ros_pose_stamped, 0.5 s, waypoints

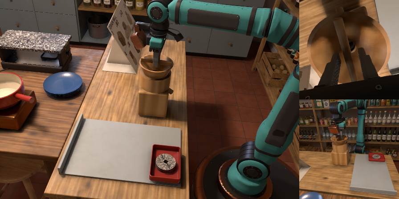R 569 -23 257, 0 0 -100, -14 99 0, 34. Camera 289 908 860, 23 -73 -64, -94 -35 5
pose: {position: {x: 0.5694, y: -0.0233, z: 0.2568}, orientation: {x: 0.069, y: -0.998, z: 0.001, w: 0.001}}
gripper: {position: 0.0335}

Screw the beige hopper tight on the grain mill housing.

pose: {position: {x: 0.5695, y: -0.0236, z: 0.2567}, orientation: {x: 0.056, y: -0.998, z: 0.001, w: 0.001}}
gripper: {position: 0.0000}
